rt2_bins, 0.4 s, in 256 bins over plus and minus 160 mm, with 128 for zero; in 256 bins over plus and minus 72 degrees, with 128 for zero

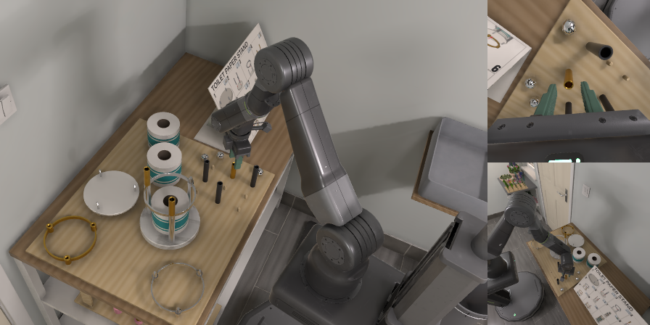R 505 -222 843, 0 0 -100, -79 62 0, 39. Base. Camera 39 702 2066, 27 -58 -76, -83 -54 11

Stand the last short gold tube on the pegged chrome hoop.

0 128 128 96 128 128 128 164 128 128 128
